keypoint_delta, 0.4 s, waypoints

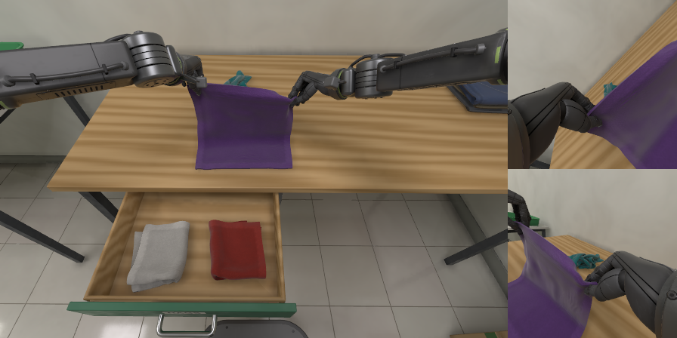R 99 371 510, -57 82 3, -27 -22 94, 0, tips 10 34 104, 19 42 106, 2 41 107, -11 38 102, -23 40 92. L -135 336 513, 5 96 28, -16 29 -94, 0, tips 13 -31 105, 18 -44 106, 3 -39 105, -11 -38 102, -24 -40 92. Base. Head 0 52. Camera 1323, 0 79 61, 100 0 0

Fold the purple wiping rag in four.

R492529537510506495509508495t508539474i495475485m503485490r500500500l500500500 L498533542498503483500503492t506458473i497525486m502512492r500500500l500500500 B500500500 E500500
